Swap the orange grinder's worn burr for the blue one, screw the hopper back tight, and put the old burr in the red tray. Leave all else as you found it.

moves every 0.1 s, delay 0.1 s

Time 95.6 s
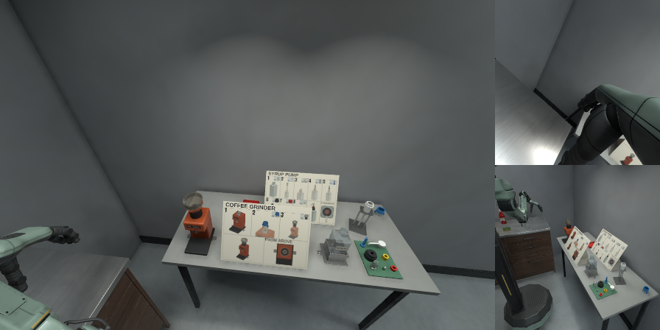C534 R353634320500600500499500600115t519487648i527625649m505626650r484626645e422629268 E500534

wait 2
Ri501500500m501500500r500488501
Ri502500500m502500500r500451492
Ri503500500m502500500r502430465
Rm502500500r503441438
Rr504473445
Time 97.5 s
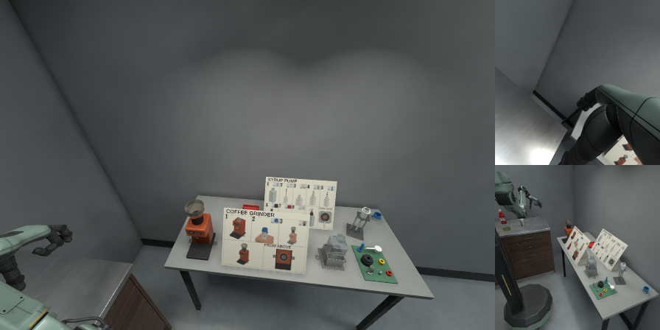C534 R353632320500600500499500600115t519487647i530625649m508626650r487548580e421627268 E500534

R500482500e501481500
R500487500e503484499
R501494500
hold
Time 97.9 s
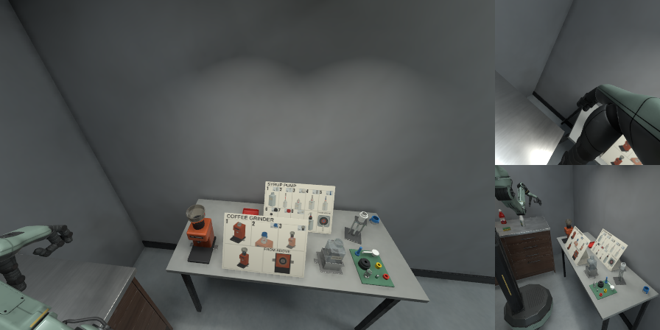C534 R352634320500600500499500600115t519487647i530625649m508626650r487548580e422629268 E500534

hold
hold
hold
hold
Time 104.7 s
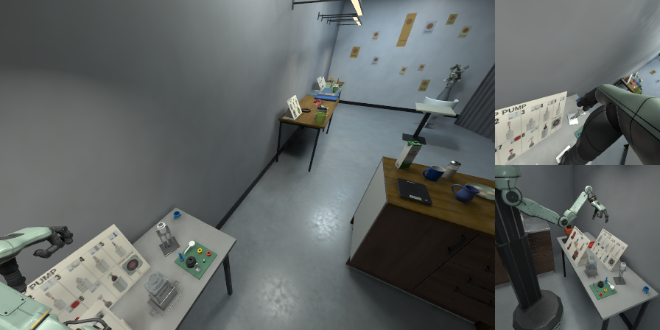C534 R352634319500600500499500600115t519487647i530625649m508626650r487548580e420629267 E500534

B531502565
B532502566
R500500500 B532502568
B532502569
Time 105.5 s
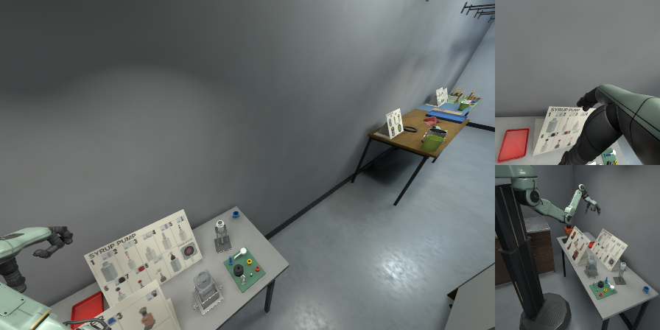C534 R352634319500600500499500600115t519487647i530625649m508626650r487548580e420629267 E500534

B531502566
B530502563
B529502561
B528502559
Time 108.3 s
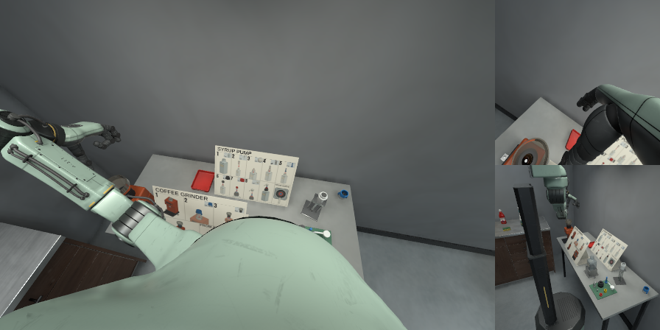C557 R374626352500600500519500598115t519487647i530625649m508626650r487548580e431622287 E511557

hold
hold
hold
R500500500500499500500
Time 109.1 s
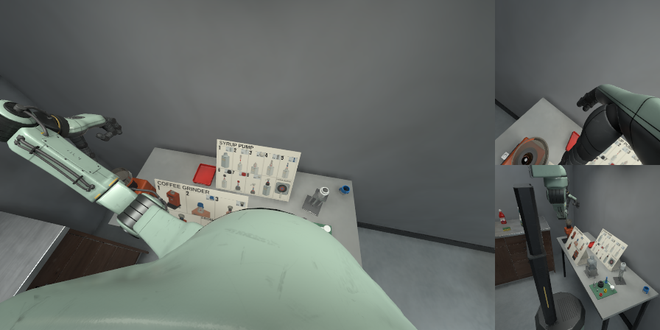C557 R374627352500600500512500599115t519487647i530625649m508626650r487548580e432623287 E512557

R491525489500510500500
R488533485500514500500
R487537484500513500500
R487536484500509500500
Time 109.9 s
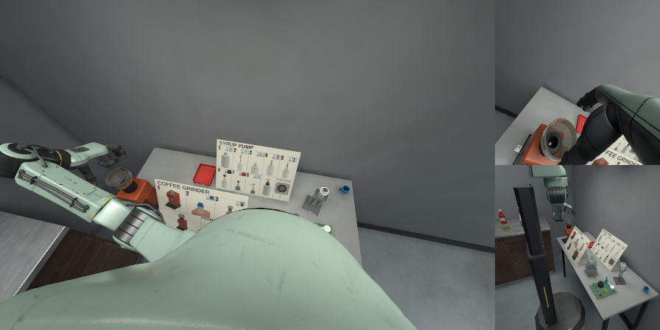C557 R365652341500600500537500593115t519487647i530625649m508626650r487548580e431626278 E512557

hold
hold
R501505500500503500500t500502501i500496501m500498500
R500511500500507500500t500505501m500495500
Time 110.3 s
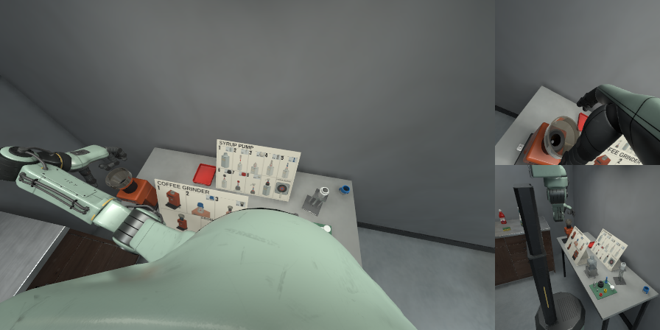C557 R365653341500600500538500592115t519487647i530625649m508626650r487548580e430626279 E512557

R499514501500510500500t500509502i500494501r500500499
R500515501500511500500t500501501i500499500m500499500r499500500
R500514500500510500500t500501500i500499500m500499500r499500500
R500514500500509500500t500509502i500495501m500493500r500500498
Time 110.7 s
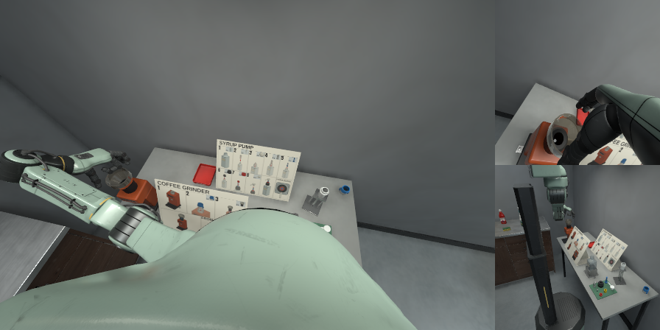C557 R365659342500600500552500586109t520492649i530620650m508622650r486548579e429623279 E512557

R500514500500508500500t500498500i500501500m500499500r501500500
R501513500500506500500t500499500i500501500m500499500
R501512500t500494499i500504499m500504500
R500512500m500502500
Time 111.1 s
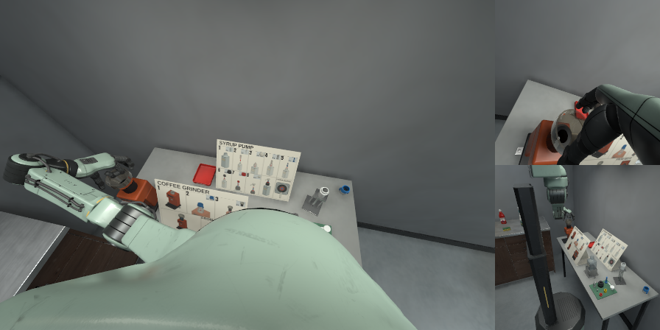C557 R365665342500600500561500580107t520493649i530619650m508619650r487548579e427622280 E512557

R500507500
hold
hold
hold
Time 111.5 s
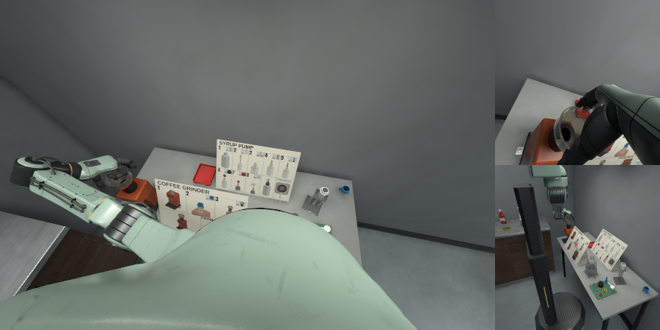C557 R365668342500600500560500580111t519491649i530621650m508621650r487548579e428622280 E512557

Rt500501500i500498500m500499500
Rt500505500i500495500m500495500
Rt500508500i500492500m500492500
Rt500510500i500490500m500490500
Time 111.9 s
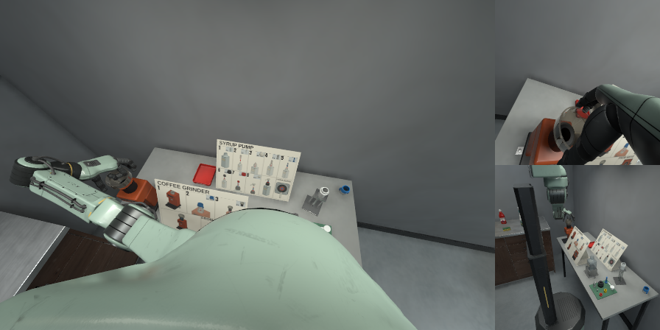C557 R365668342500600500560500580103t520495649i530617650m508618650r487548579e428622280 E512557

Rt500510500i500490500m500489500
Rt500503500i501500500m500499500
Rt500506501i500497501m500497500r500500499
Rt500520501i499491501m500491500r500500497
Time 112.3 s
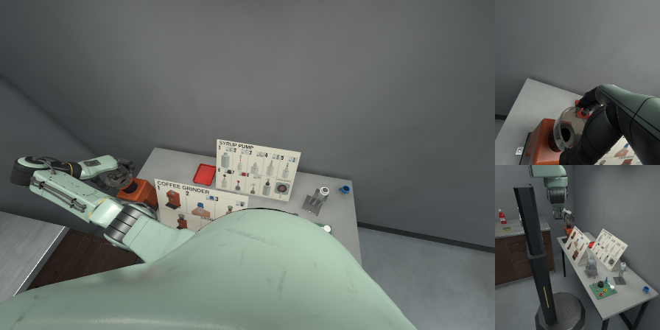C557 R365668342500600500560500580089t520503649i531610650m508610650r487548579e428622280 E512557

Rt501533498i499483500m500484498r500500496
Rt501533497i499483500m500483498
Rt502533497i499482500m500482498r500500497
Rr500500497
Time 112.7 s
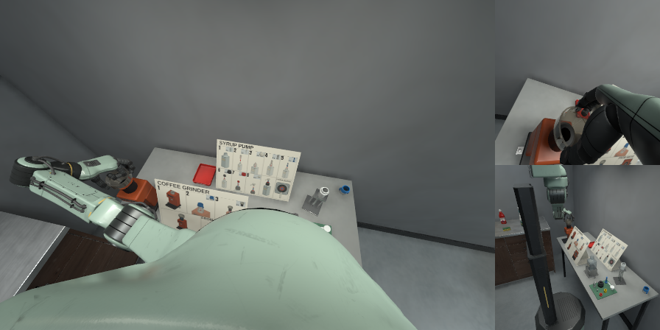C557 R365668341500600500560500580084t520506649i531608650m508609650r487548575e428622280 E512557

Rr500500497
Rr500501497
Rr500501497
R500500500500499500500
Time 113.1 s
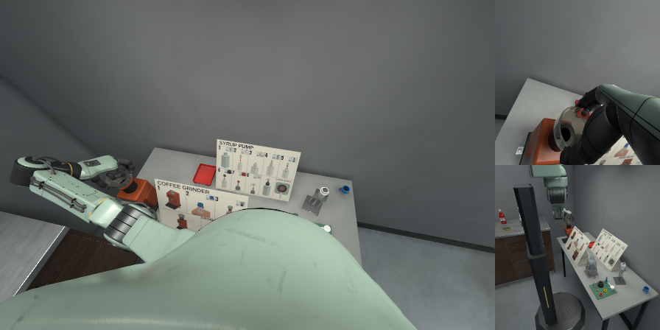C557 R365668342500600500560500580084t520506649i531608650m508609650r487549571e428622280 E512557

R500500500501494500500r499501497
R500500500501486500500
R500500500500476500500
R500500500500468500500t497533497r500502499
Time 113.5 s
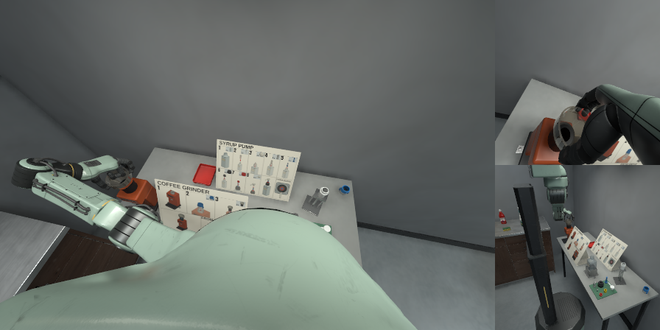C557 R365668341500600500548500588084t523506650i530608650m507608650r486550568e432629278 E512557

R500500500500464500500
R500500500500463500500
R500500500501462501500
R501500500500462501500
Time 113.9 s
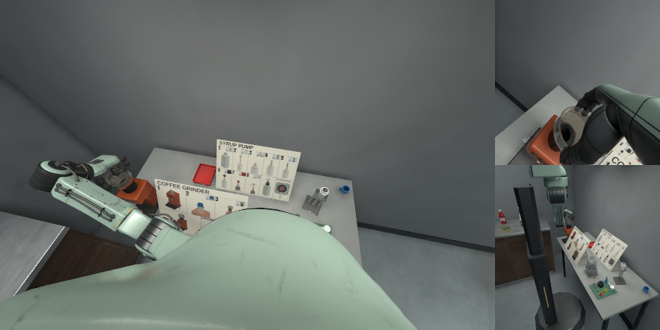C557 R365668341500600500496500600084t519505649i531608650m508608650r486552567e445641275 E512557

R501500500500462500500
R501500500500463500500
R501500500500463501500
R502500500499462501500
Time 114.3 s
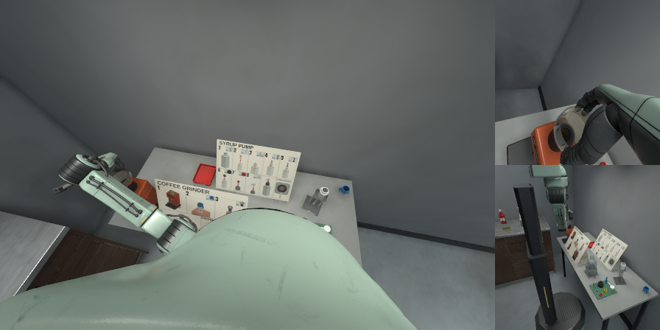C557 R365668341501600501441500581084t519506649i531608650m508608650r486552567e454646278 E512557

R502500501499462500500
R501500501499463500500
R501500501499463501500
R501500501499463501500
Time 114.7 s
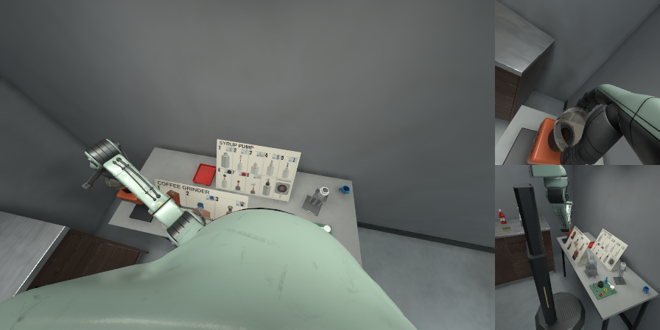C557 R365668341500600501406500535084t519505649i531608650m508608650r486552567e456644286 E512557

R501500501499463500500
R501500501499462500500t502534497
R501500501499462500500
R500500501499463500500
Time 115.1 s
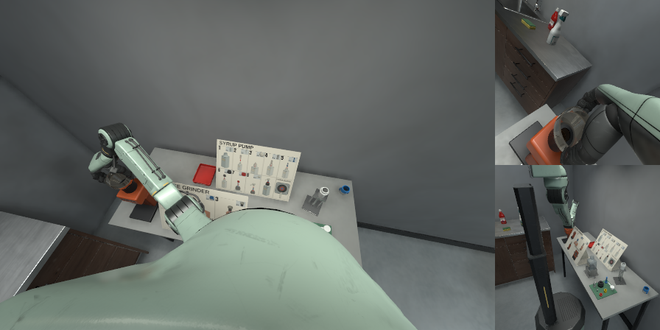C557 R365667342500600501403500478084t519506649i531608650m508608650r486552567e452635297 E512557

R500500501499466499500
R500500501499470499500
R501500501499473500500
R501500501499479500500
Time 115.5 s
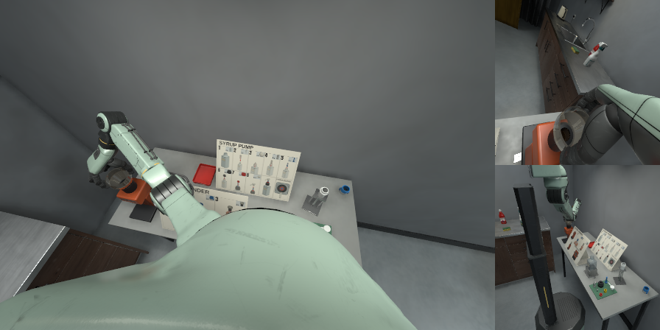C557 R365667342499600501425500434084t520505649i531608650m508608650r486552567e444620306 E512557

R500500501499485499500
R500500501499487499500
R500500501500487499500
R500500501500487499500
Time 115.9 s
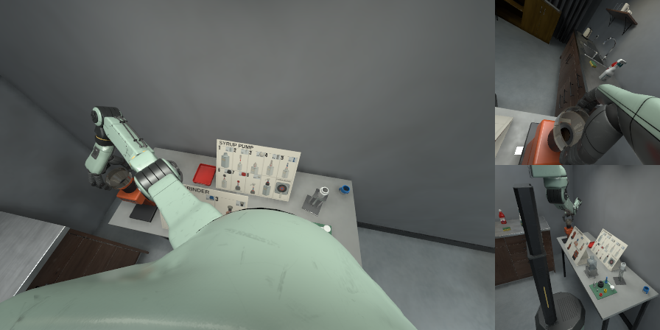C557 R365667342499600500444500417084t521506649i531608650m508608650r486552567e438608310 E512557

R501500500499489500500
R501500500
R501500500500499499500
hold
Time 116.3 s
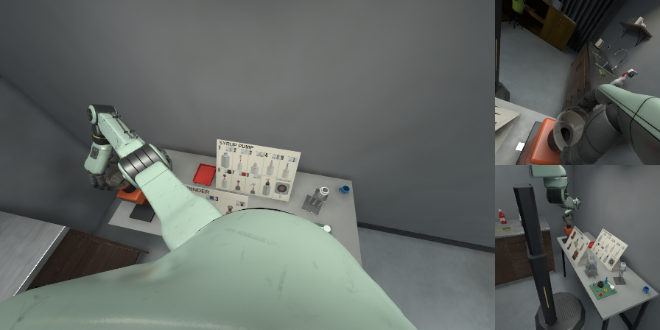C557 R365667342499600500454500411084t521506649i531608650m508608650r486552567e436601312 E512557

hold
R501500500499501499500t499519499i499490500m500491499
R501500500499502500500t500502500i500499500m500499500
R501500500500502500500t501500500i500501500m500501500
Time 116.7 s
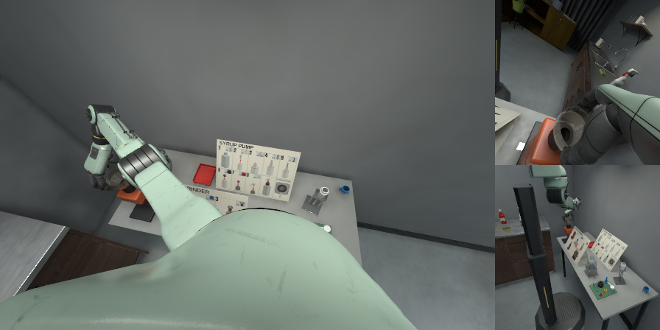C557 R365667342500600500454500411084t520505649i531608650m508609650r486552567e436601312 E512557

R501500500500502500500t501500500
R500500500500502500500t501500500i500501500m500501500
R500500500500503500500t501499500
R500500500500508500500t501496500i500504500m500504500
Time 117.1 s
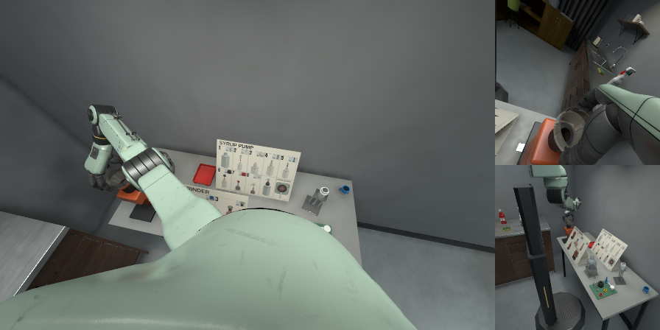C557 R365667342500600500451500413088t520503649i532610650m508611650r486552567e438605311 E512557

R501500500500514500500t500492500i499507500m500506500r500498505
R501500500500519500500r500496508
R501500499500522500500t499497500i499502500r500497508
R501500499500523500500r500499506
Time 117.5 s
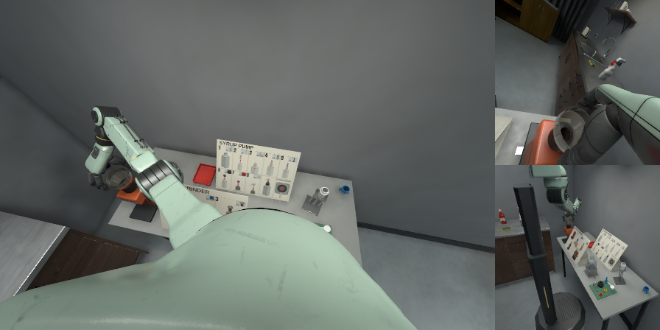C557 R365667342500600500432500427102t520495649i531617650m508617650r486549574e444619306 E512557

R500501499500526500500r500500504
R500501500500531500500r500500503
R500500499500534500500
R500500499500536500500
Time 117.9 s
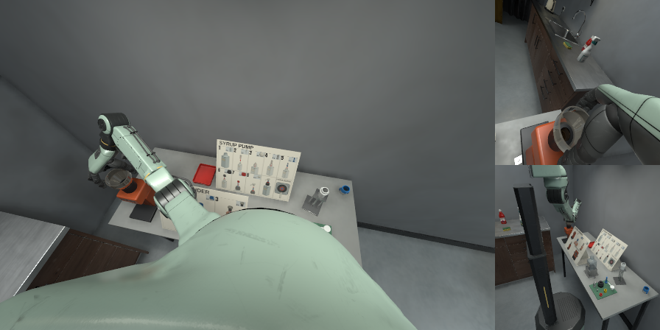C557 R366667342500600500407500463102t520496649i530617650m508617650r486548579e451634298 E512557

R500500499500536500500
R500500499500536500500
R499501499501537500500
R499501500501537500500
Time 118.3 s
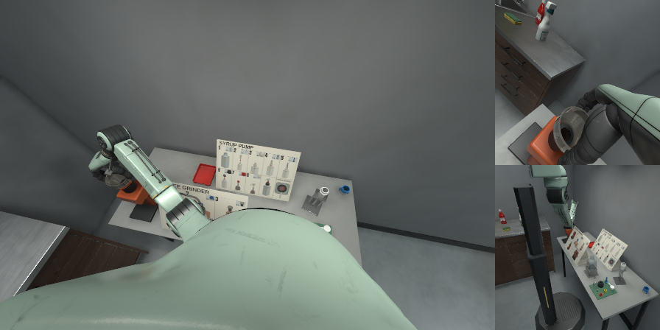C557 R365667342500600499402500519102t520496649i530617650m508617650r486548579e456644287 E512557

R499500500501536500500
R499500499501536499500
R500501499500537499500
R500501500500537499500
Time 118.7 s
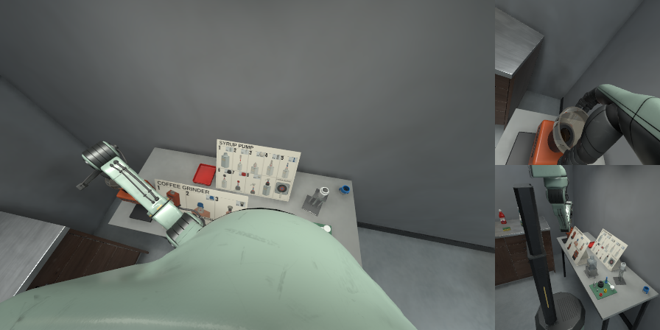C557 R365667342499600499428500569102t520496649i530617650m508617650r486548579e454646279 E512557

R499501500501536499500
R498500500501537499500
R499500500500537499500
R499500499500536498500
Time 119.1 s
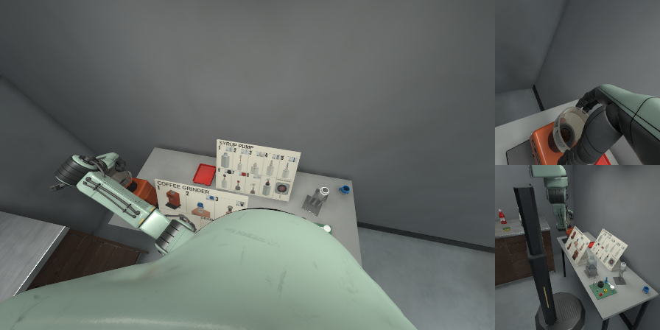C557 R365667342498600500477500597102t520496649i530617650m508617650r486548579e446642276 E512557

R500500499500537498500
R500500500500537498500
R500500500500535498500
R500499500500533499500
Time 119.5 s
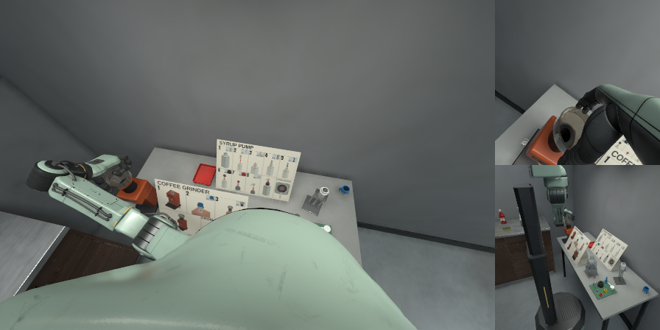C557 R365667342499600500533500594102t520496649i530617650m508617650r486548579e434630277 E512557

R500499500500527499500
R500499500500514499500
hold
R501499499500500500500
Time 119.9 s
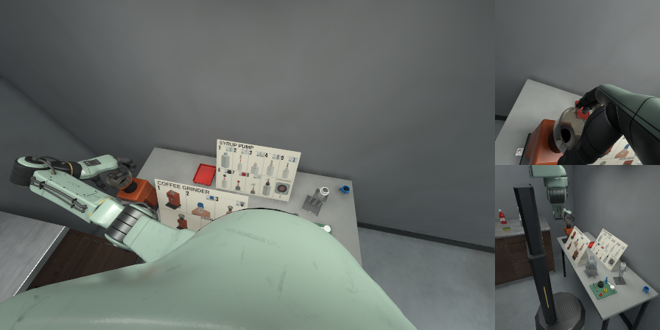C557 R365667342500600500561500579102t520496649i530617650m508617650r486548579e428622280 E512557

hold
hold
Rt500501500i500499500m500498500
R500500500500498500500t500505500i500496500m500494500
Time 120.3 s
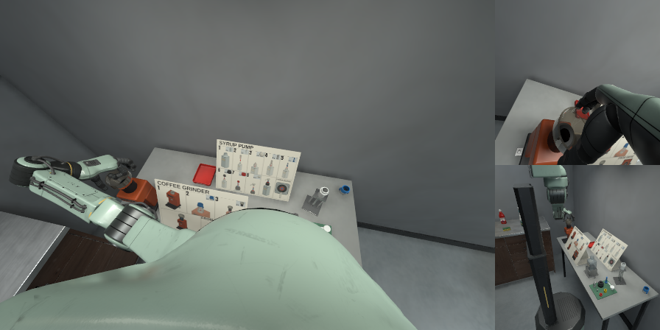C557 R365667342500600500561500579102t520496649i530617650m508617650r486548579e428622280 E512557

R500500500500497500500t500508500i500492500m500491500
R500500500500496500500t500510500i500490500m500490500
R500499500500493500500t499508500i500491500m500495500
R501500500500488500500t499499500i500502500m501500500
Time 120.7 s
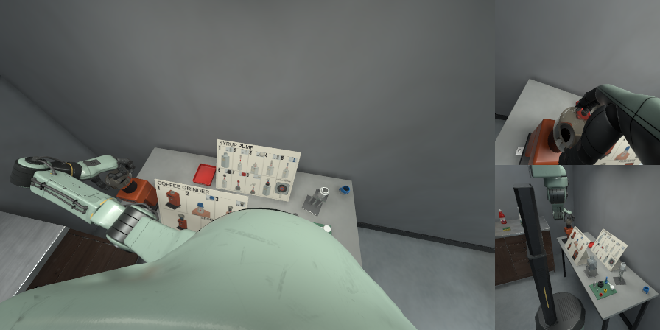C557 R365667342500600500556500583087t520503649i530609650m508608650r486548579e429625279 E512557

R500500500500477500500t500512500i500497500m500494499r500500499
R500499500500468500500t501527500i499490501m500487499r500500496
R501499500500465500500t502537498i499483500m500483498
R501500500500464501500t501535498m500483498r500500496
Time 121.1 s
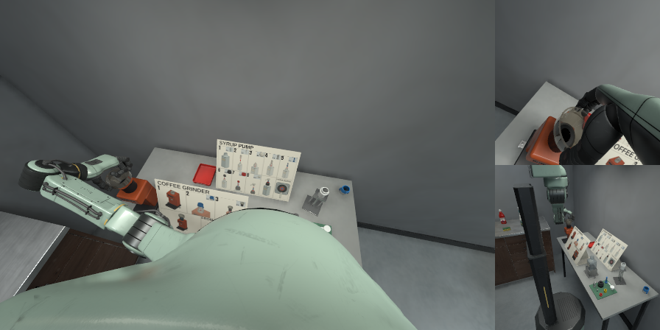C557 R365667342501600500521500598085t520504649i530608650m508608650r486549577e439636276 E512557

R501500501500463501500t501535496i499482499m500481497r500500497
R501500501500462500500r500501497
R501500501500463500500i499483500r500501497
R500499501500463501500r500501497
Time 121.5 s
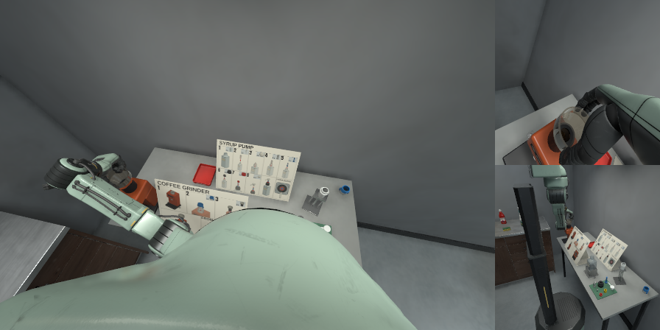C557 R365667342501600500464500593084t521504649i531608650m508607650r486549573e450644277 E512557

R500499501499463501500
R501499501499463501500r500501497
R500499501499463501500
R500499501499463501500
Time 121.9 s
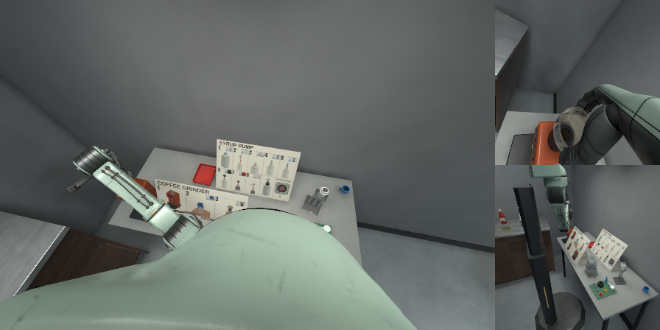C557 R365667342500600501419500559084t521505649i531608650m508607650r486550569e455646282 E512557

R500499501499462500500t500536497m500482498r500501499
R500499501499462500500
R500499501499463500500
R500499501499463500500
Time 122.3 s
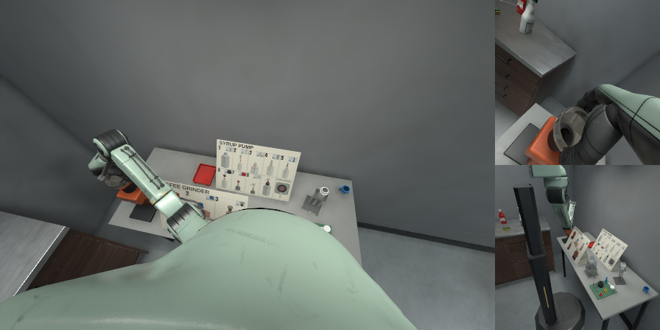C557 R365667342500600501400500504084t521504649i531608650m508607650r486551568e454640292 E512557

R500499501499463500500
R500499501499463500500
R500499501499467499500
R500499501499471499500
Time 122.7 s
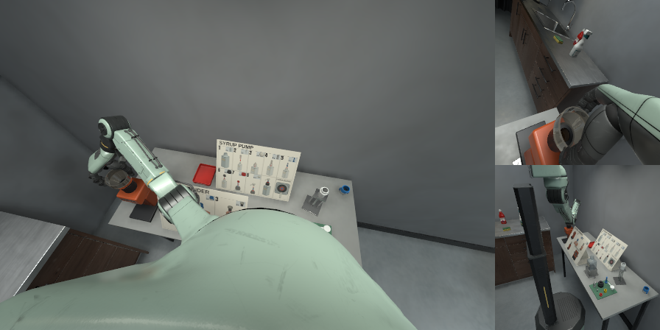C557 R365667342499600501413500450084t521504649i531608650m508607650r486551568e447627303 E512557

R500499501499474500500
R500499500499479499500
R500499500499484499500
R500499501499487499500
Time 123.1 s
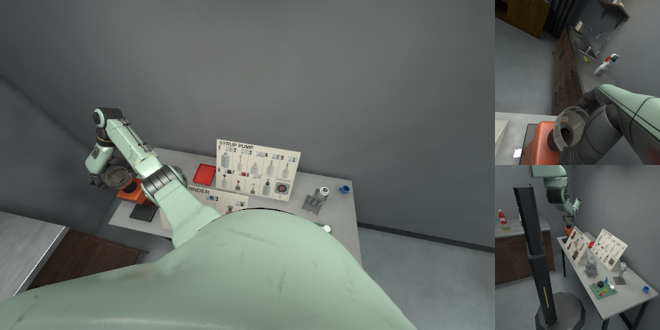C557 R365667342500600500437500423084t521504649i531608650m508607650r486551568e441613309 E512557

R499499501500487500500
R500499500500487500500t498535497
R500499500500491500500
hold
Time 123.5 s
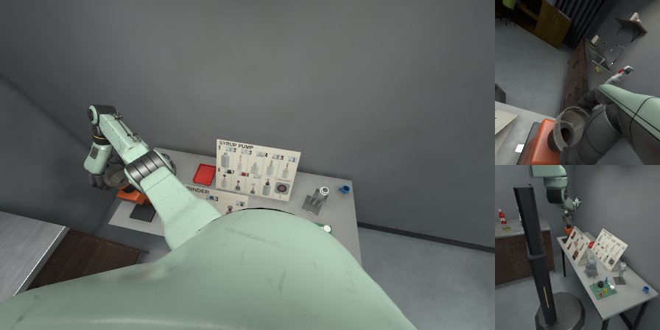C557 R365667342500600500453500412084t521505649i531608650m508607650r486551568e436601312 E512557

R500499500500499500500
hold
Rt499532498i498485500m500484498
R499499500500501499500t500514500i499493500m500493499
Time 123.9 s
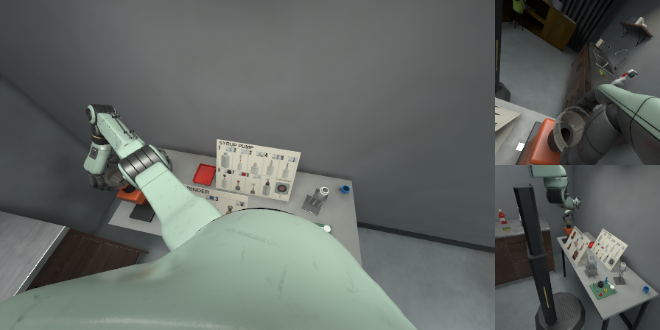C557 R365667342499600500455500411084t520505649i531608650m508607650r486551568e436601312 E512557

R499499500500502499500t501500500i500501500m500500501
R500499500500502500500t500499500m500501500
R500499500500502500500i500501500
R500500500500502500500i500501500m500501500
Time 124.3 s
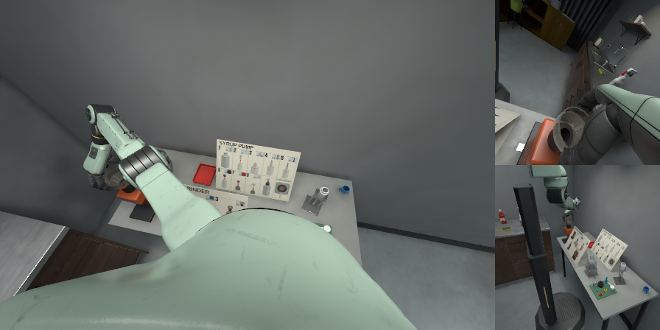C557 R365667342500600500453500412088t521502649i531609650m508609650r486551568e437603311 E512557

R500500500500503500500t500499500i500502500m500502500
R500500500500507500500t500495500i500506500m500506500r500499502
R500500500500512500500t500492500i500507500m500507500r500498506
R501501500500517500500t499495500i500505500r500499506
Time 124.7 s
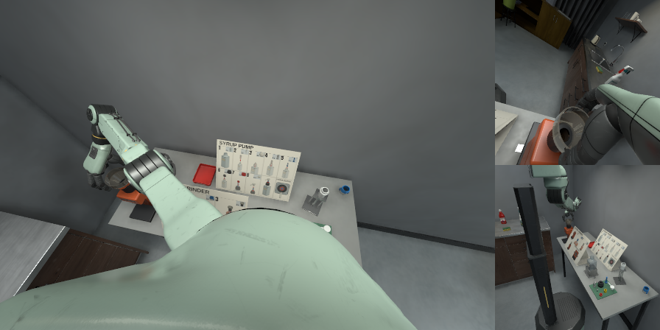C557 R365667342500600500445500416096t520499649i531614650m508613650r486551569e439610310 E512557

R501500500500521500500i500501500r500499507
R501500500500523500500r500499506
R501500500500525500500t500501500r500499505
R500501500500530500500
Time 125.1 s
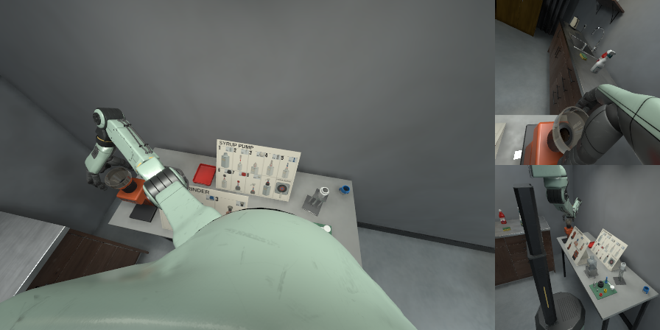C557 R365666342500600500421500439103t519495649i531616650m508617650r486549578e447625304 E512557

R500501499500533500500
R500501499500535500500
R501500499500536500500
R500500499500536500500
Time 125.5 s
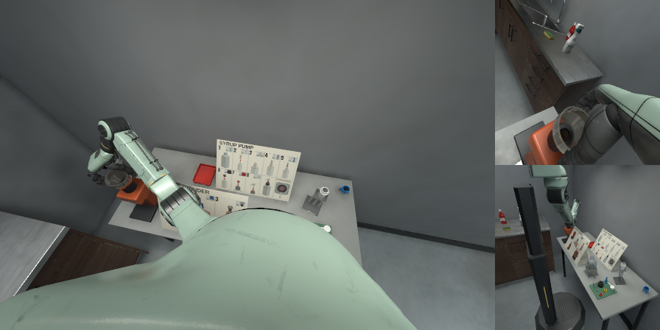C557 R365667342500600500401500486102t520496649i531616650m508617650r486549579e454638294 E512557

R499500500501537500500
R500500500501537500500
R500501499501536500500
R499501499501536500500
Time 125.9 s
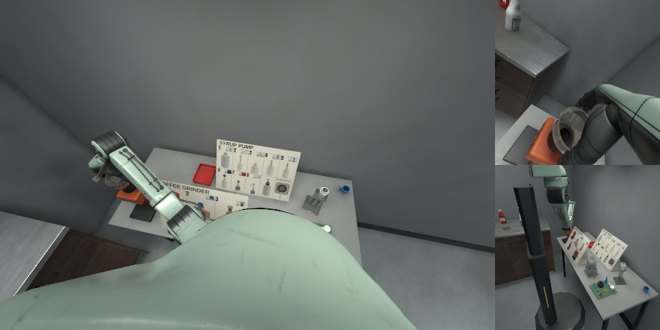C557 R365667342500600499409500542102t520496649i531616650m508617650r486549579e456645284 E512557

R499500500501537499500
R500500500500537499500
R499501500500537499500
R499501500501537499500
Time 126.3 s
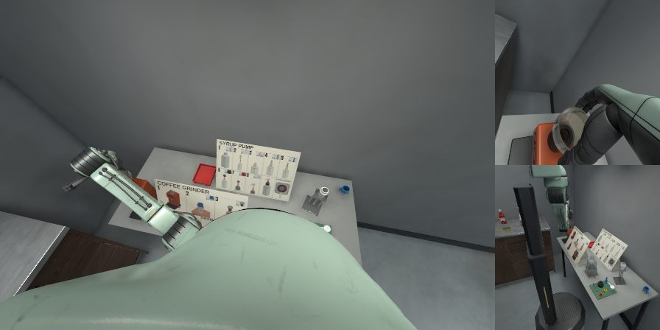C557 R365667342499600499447500585102t520496649i531616650m508617650r486549579e451645277 E512557

R499500499501536498500
R500500499500536498500
R500499500500537499500
R499500500500537499500
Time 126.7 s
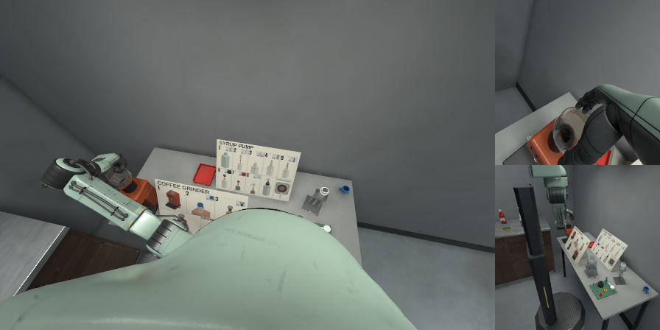C557 R365667342499600500501500600102t520496649i531616650m508617650r486549579e441638276 E512557

R499500499500536498500
R500500499500534498500
R500499500500530499500
R500499500500518499500
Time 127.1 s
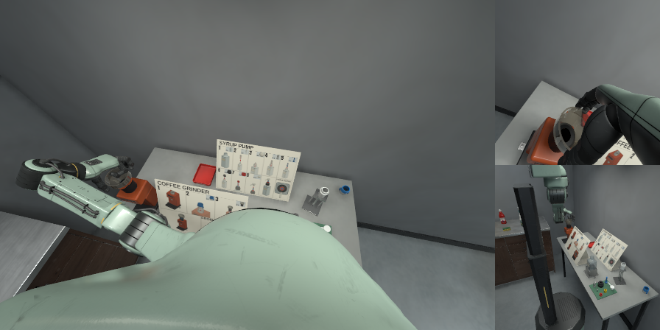C557 R365667342500600500552500585102t520496649i531616650m508617650r486549579e429624279 E512557

R501499500500506499500
hold
hold
R500500500499499500500t500501500m500499500
